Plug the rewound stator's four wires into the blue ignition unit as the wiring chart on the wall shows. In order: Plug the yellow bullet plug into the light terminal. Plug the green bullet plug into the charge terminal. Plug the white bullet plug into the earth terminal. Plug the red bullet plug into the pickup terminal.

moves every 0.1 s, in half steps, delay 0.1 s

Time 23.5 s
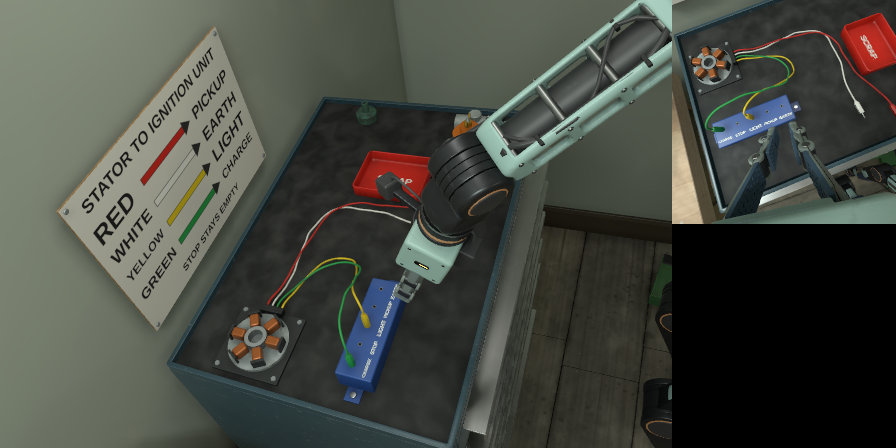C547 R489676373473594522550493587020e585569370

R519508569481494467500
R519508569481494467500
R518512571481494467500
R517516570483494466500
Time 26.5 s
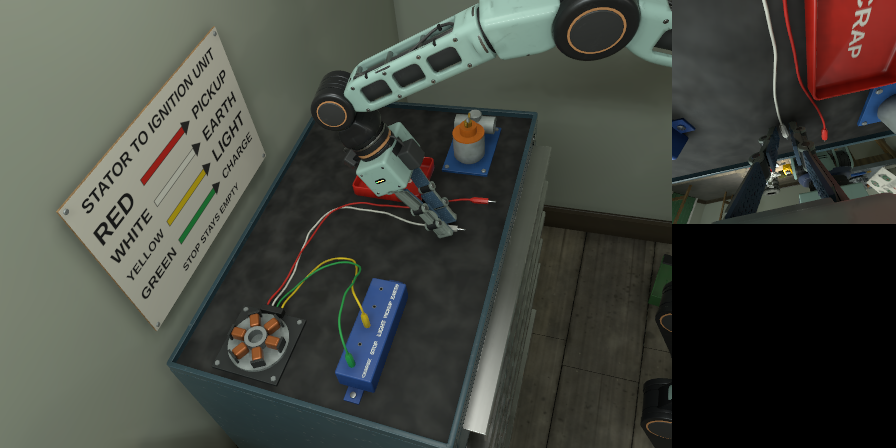C547 R505694413547587483534499594020e554604408

R502504499500500500490
R502504499499500498490
R500504500499500498489
hold
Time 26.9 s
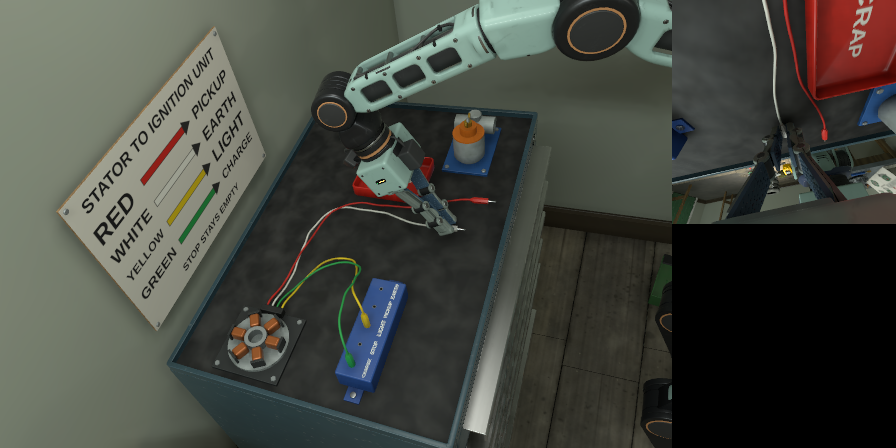C547 R505694413547586483534499594010e554604408

hold
hold
hold
R501492497503500505500
R500478496505502511500
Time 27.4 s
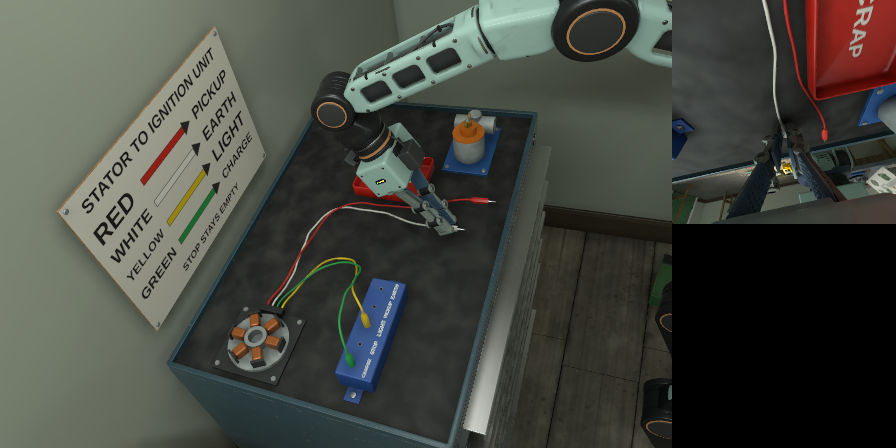C547 R505694413547586483534500594009e554604408

R498458487511504521500
R495448480516506528500
R494446474518506531500
R489454470518504531500
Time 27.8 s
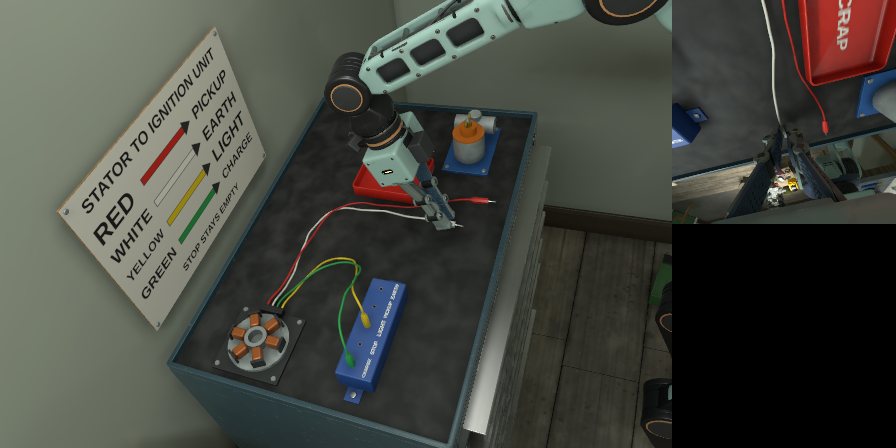C547 R505686411534593489537498593009e562589403

R487462466518504531500
R486468462518506531500
R484472463516506532500
R484474463516506532500
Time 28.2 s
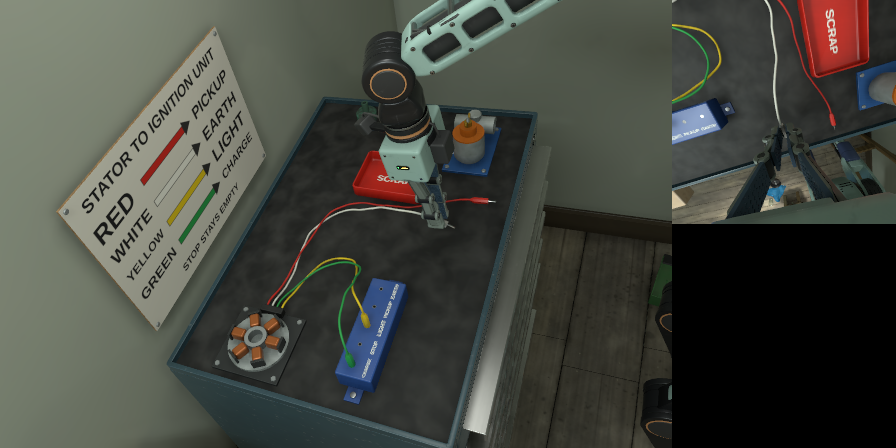C547 R502677402508600503542494590009e578570392

R483478462519506533500
R483482462518506531500
R483486462518506531500
R482490464518506531500
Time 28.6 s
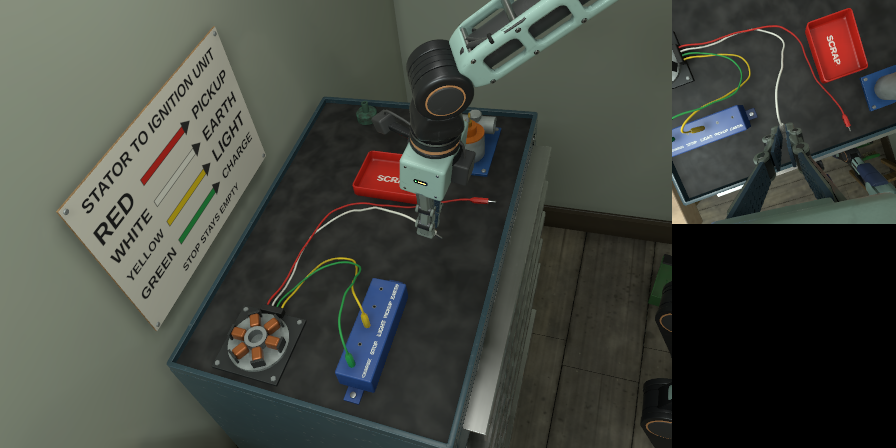C547 R498673394484597516548493588009e589563383

R481492463518506531500
R479494463518506531500
R480498465519506533500e527508426
R480502465519506533500e526518413
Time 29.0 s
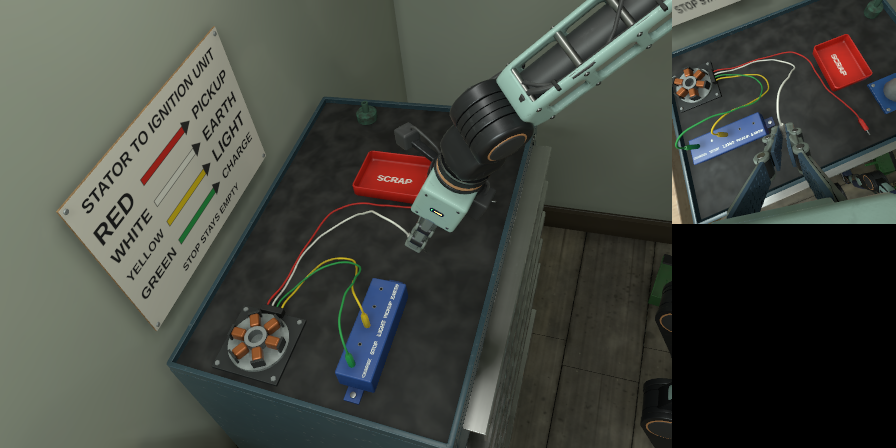C547 R493671387463588530553494585009e595563370

R478504466519506533500e523530403
R476508470519506533500e521546391
R473512473519506533500e521564377
R471516479518506531500e521586373
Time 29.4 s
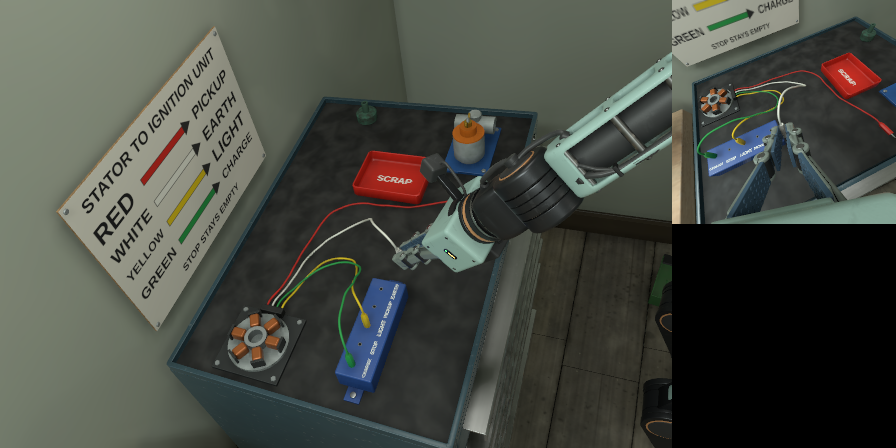C547 R489672380447574541557496582009e598569354

R469522487515504530500e517600379
R470524493514504527500e512604400
R476522501510502520500e507586429
R482518505508502512500
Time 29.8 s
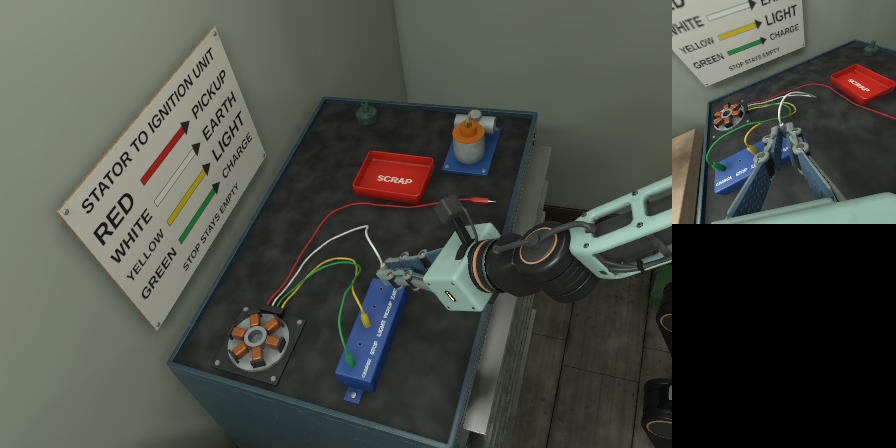C547 R482677377433554551561499580009e602592327

R490512507
R496508504501500502500
hold
hold
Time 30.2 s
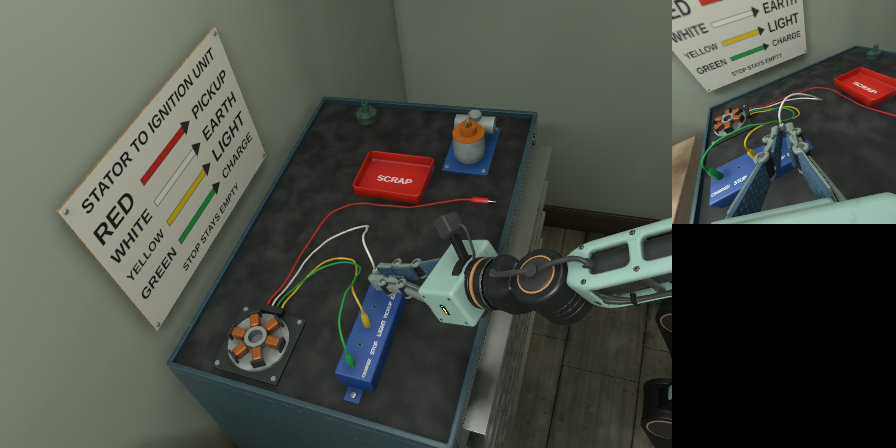C547 R480679377432550553561500579009e601597325

hold
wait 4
R501502502
R501504502
R500506500
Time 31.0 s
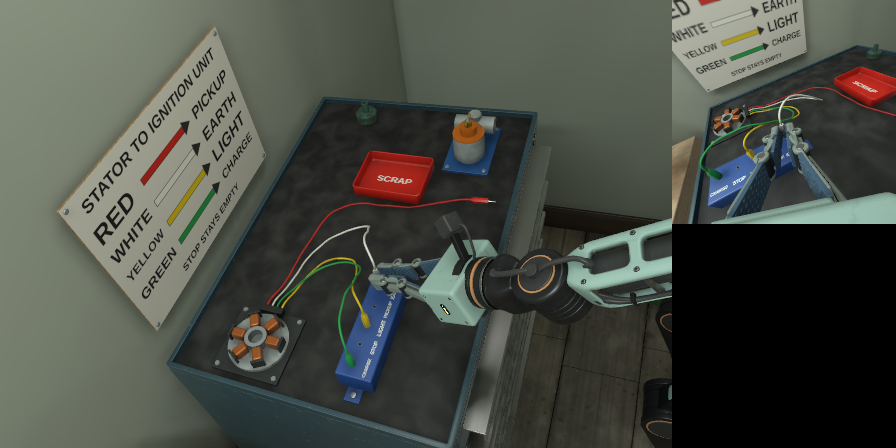C547 R480679378432550553561500579009e601597325

R502506499
R502506499
R500508500
R500512500
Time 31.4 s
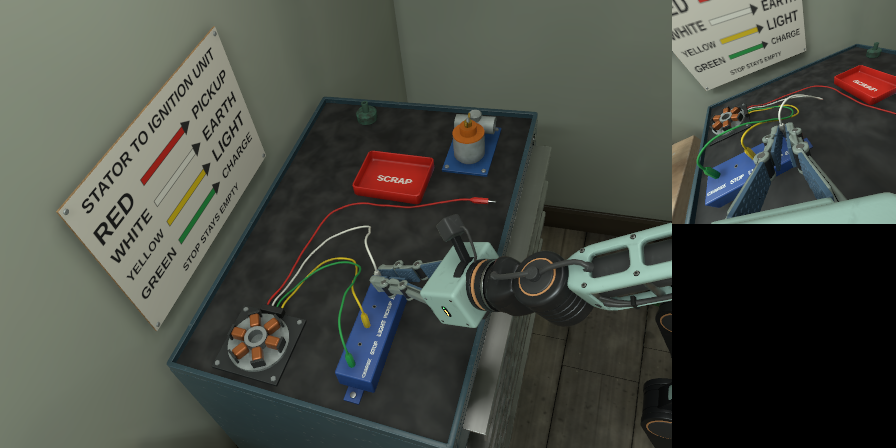C547 R480681378432550553561500579009e601598324

R500512500
R501512502
R500514500
R500516500
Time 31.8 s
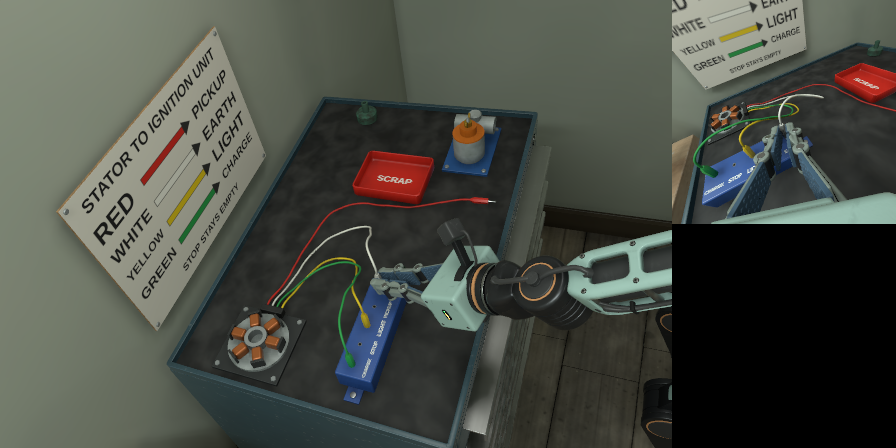C547 R480683378431550553561500579009e601600323

R500516500
R500520500500500500500
R500522500
R500522500
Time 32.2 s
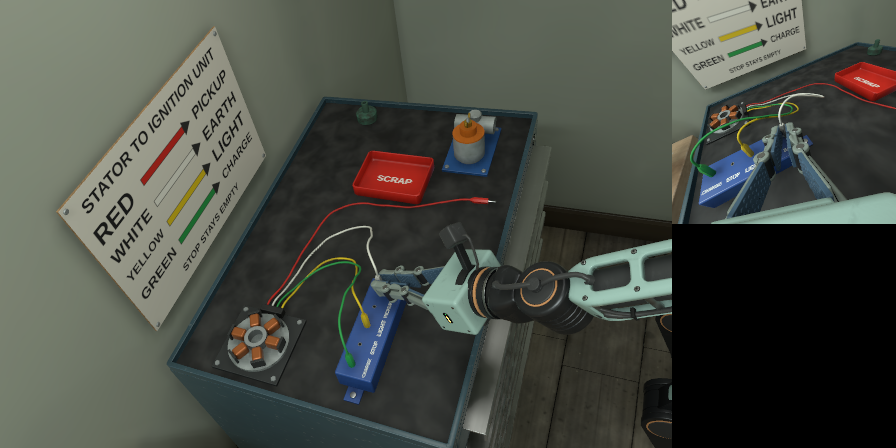C547 R481684378431549553561500579009e601604321

hold
hold
R500508500
R500502500
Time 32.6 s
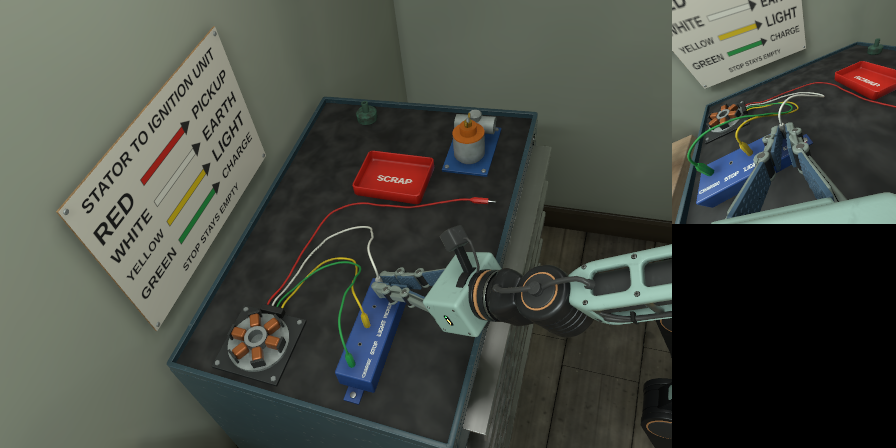C547 R480684378431548553561500579009e601604321

R500500500
R500498500
hold
R500498500
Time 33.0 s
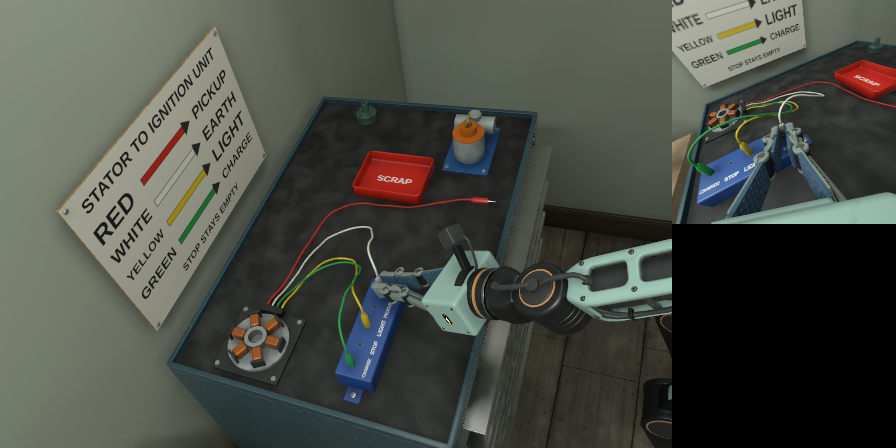C547 R480684378431550553561500579009e601602322

hold
hold
R500498500500500500511
R500500500
hold
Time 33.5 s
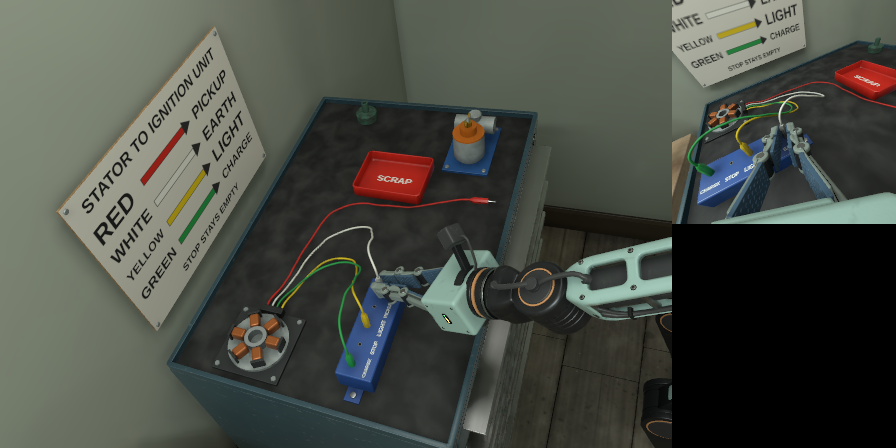C547 R480684378431550553561500579020e601602322

R502500499
R511492495498500496500
R525484492496500493500
R542476499491498482500
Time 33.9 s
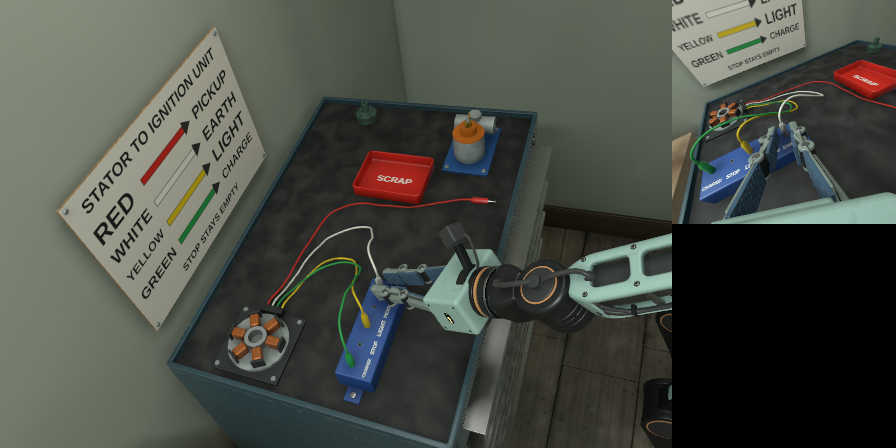C547 R482683377432552552561499579020e601600323

R552470510486494471500
R548474525481494467500
R542482535481494467500
R533486539483494466500
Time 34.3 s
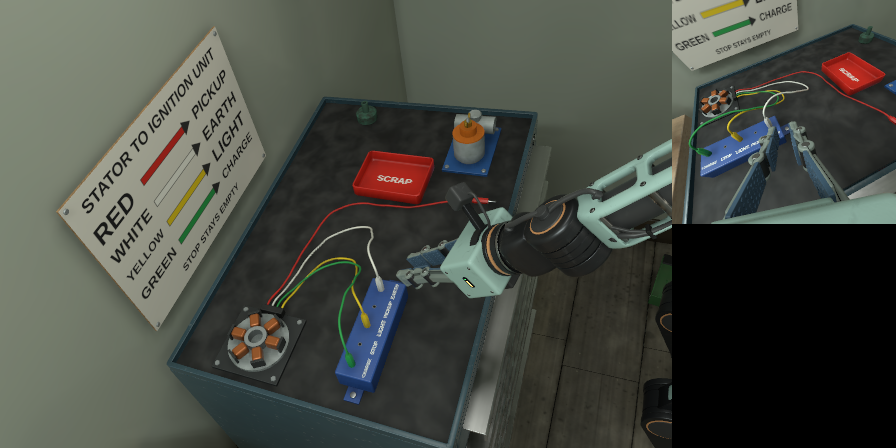C547 R493677381444572542557496582020e601572348

R532488542482494464500
R530490546481494467500
R529492548481494467500
R525496550483494466500
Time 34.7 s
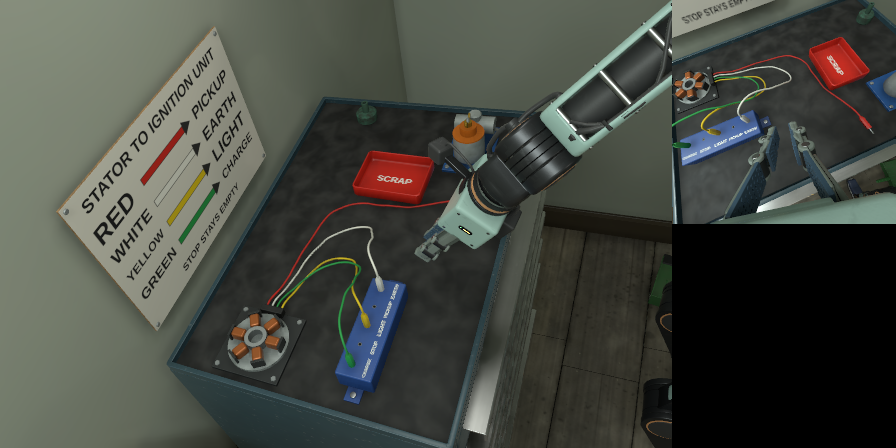C547 R500676389460586531552494585020e598562369

R523500549483494466500
R523504551480494465500
R522504552480494465500
R521506554481494467500
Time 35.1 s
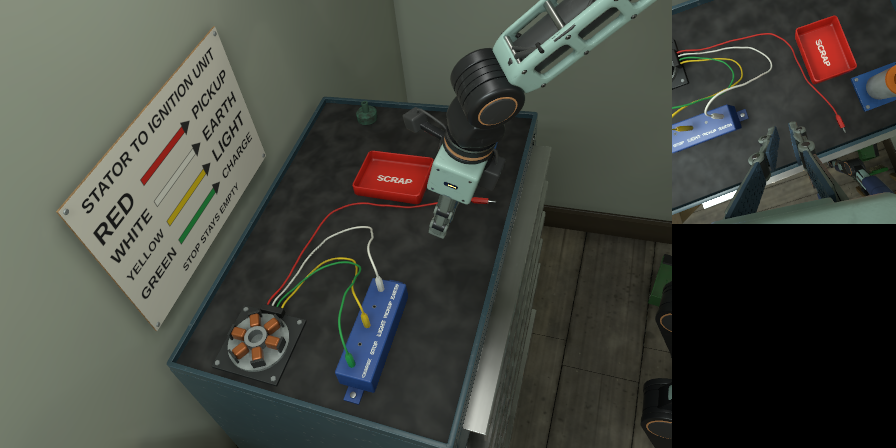C547 R505676400482597518547493588020e593560385

R520510553481494467500
R523514554481494467500
R520516553484494468500
R518516554484494468500
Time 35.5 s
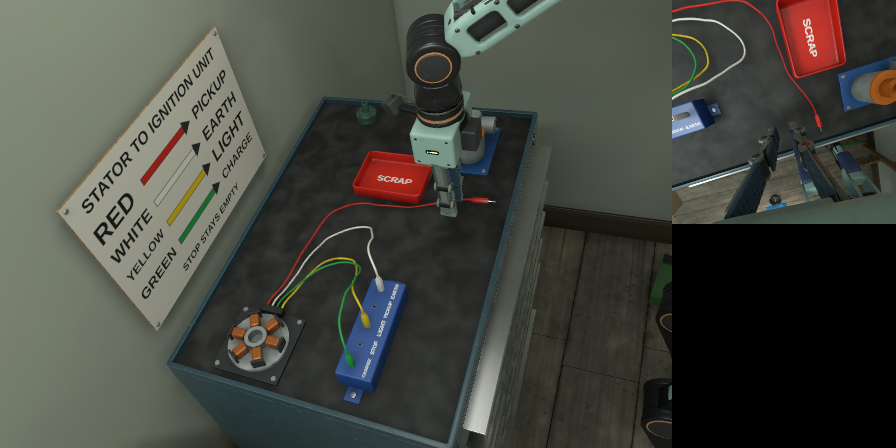C547 R510678413509600502540494591020e581568398

R518518549484494468500
R519524546484494468500
R518526545484494468500
R515526535483496471500
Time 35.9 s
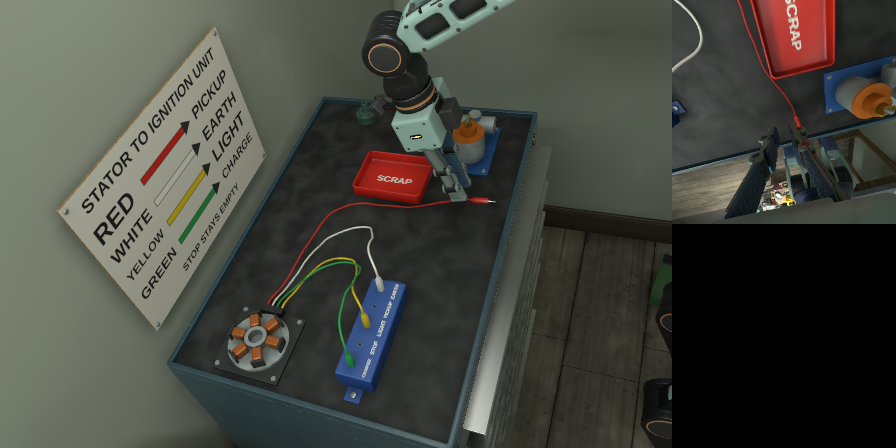C547 R514683424534594490535497594020e568581408

R514526524486496476500
R512522514491496482500
R507514505496498488500
R503506501
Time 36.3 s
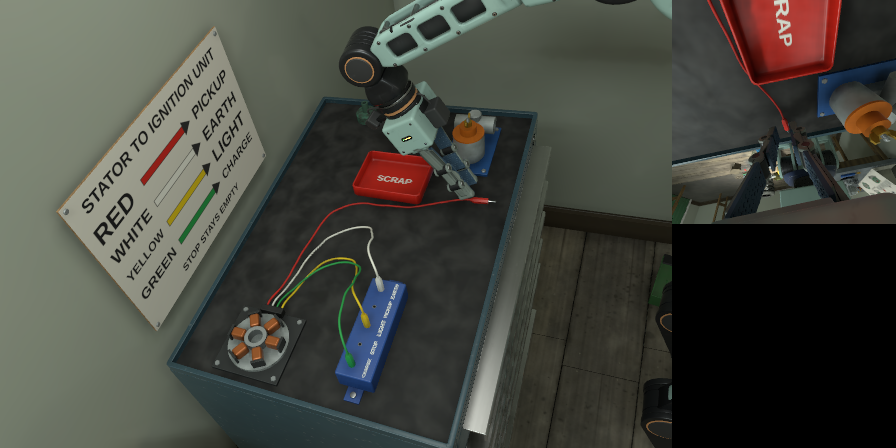C547 R517687427547587484532500595020e561591413

hold
hold
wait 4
R504504500
R507510501
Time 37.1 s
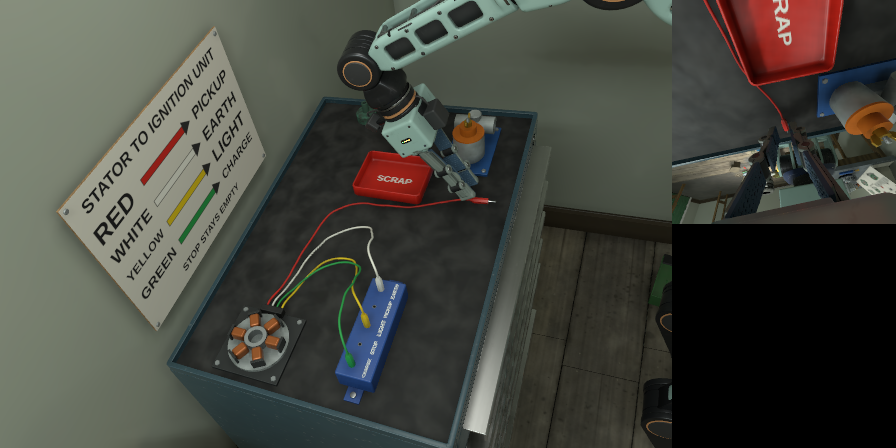C547 R517688427547587484533500595020e561592413

R511518499498498501500
R513522498
R512520496
R511518495
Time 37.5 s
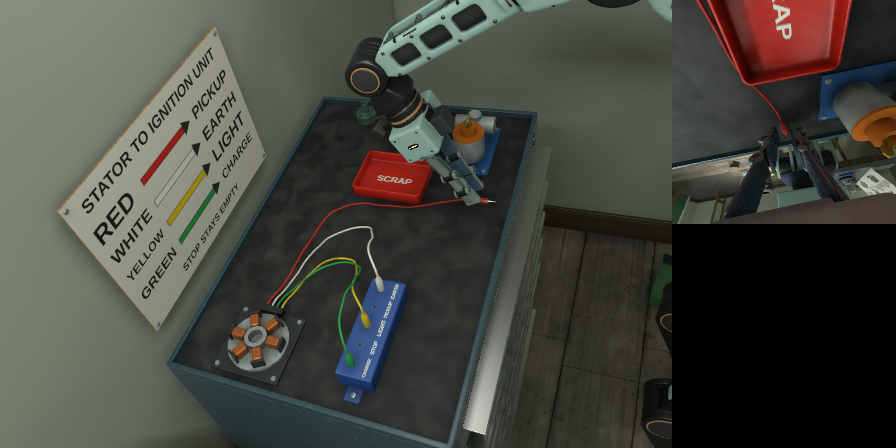C547 R519692427547587484532500595020e561591413

R507514496
R504510498
hold
hold
R502506499499500498480
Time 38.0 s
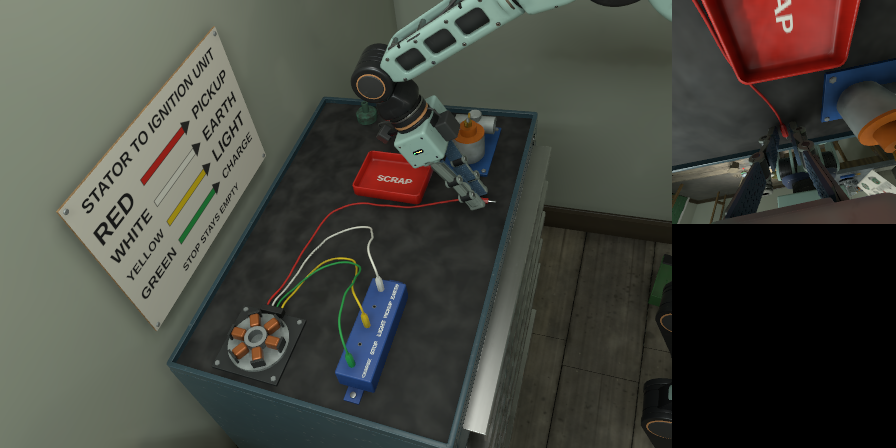C547 R521694426547587484532500595020e561591413

hold
hold
hold
hold
